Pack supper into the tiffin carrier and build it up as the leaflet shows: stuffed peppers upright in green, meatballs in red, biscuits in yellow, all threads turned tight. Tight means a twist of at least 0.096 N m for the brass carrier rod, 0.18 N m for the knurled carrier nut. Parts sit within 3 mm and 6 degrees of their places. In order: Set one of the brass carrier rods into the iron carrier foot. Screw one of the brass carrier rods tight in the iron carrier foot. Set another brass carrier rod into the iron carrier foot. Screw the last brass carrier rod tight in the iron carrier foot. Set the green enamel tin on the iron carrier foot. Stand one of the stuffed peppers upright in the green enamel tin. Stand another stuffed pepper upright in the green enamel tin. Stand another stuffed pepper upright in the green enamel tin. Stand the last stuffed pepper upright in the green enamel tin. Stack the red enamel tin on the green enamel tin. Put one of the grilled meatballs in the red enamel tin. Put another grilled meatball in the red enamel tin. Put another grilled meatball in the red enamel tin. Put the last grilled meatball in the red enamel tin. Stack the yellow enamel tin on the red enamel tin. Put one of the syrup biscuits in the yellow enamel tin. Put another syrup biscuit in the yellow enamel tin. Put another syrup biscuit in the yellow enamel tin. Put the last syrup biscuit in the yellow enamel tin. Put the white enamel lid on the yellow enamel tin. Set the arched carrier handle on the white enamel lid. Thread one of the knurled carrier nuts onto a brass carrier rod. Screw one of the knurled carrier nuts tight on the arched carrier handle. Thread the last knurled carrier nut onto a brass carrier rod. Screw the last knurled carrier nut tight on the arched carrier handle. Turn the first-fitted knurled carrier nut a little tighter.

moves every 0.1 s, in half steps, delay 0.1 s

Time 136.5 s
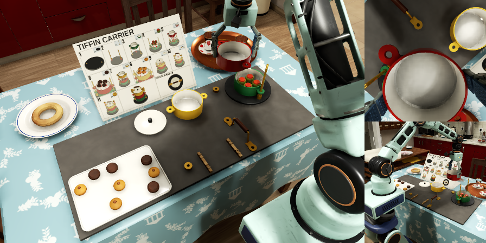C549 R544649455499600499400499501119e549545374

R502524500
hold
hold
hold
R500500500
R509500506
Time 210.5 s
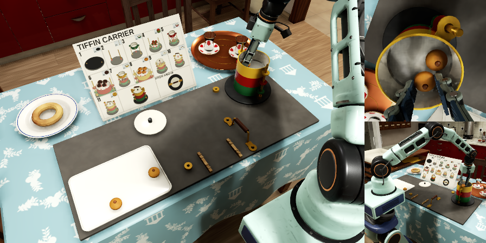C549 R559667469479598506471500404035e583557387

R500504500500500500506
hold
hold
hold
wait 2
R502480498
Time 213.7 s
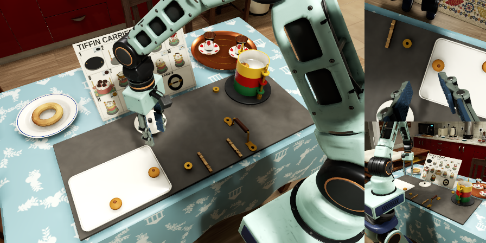C549 R477660373509599494452499413049e531533345

R418514402495506493500
R419516405495504493500
R426532412495504493500
R438552424497504495500
R456574450496504497500
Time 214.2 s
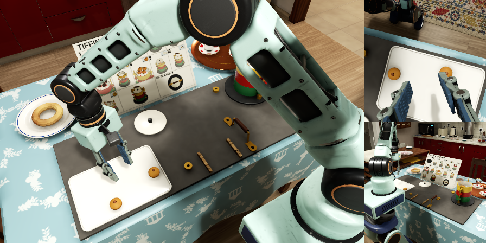C549 R456663350516598490448500415049e512545338

R473588469
R486580487
R496558497500500502500
R500528502
hold
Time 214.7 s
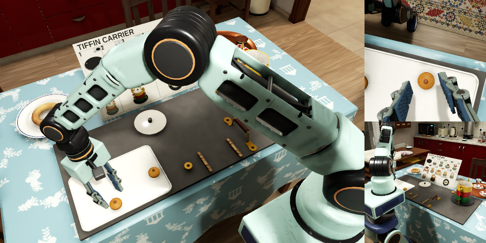C549 R447684339519597488446500416049e501560338

hold
hold
R502522500
R502542502
R502548502
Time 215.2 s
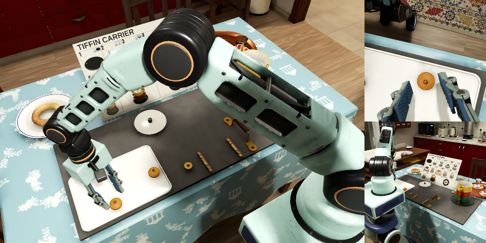C549 R448687339518598488446500416049e500561338

R500542502
R500526500
R500508500
hold
hold
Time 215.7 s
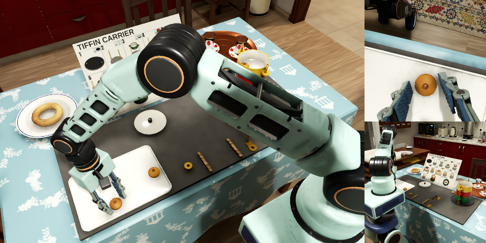C549 R448696340519597488446500416049e498567339

hold
R500500500500500500483
hold
hold
hold
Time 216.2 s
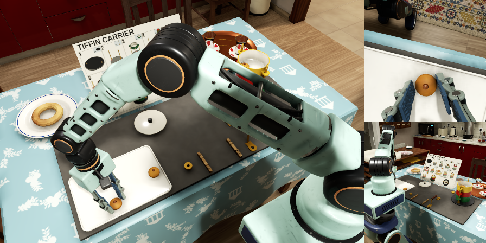C549 R448696340519597488446500416040e498566339

hold
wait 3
R500478500
R502454500
R505426505
R514410513
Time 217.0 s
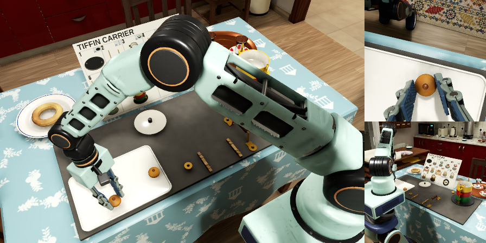C549 R448689340518598488446500416035e500563339

R529408529500498498500
R545422546500496498500
R562444566500496498500
R577460582500496498500
R584474590498494498500
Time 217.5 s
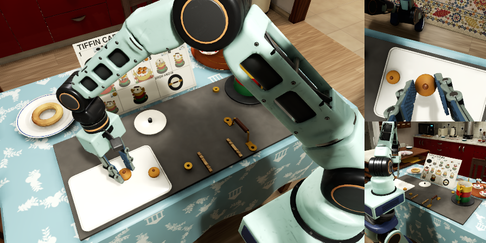C549 R460668352518598489448500415035e512546341

R584480590498494498500
R584484588500494498500
R586482590500494498500
R584482590500494498500
R584482590500494498500
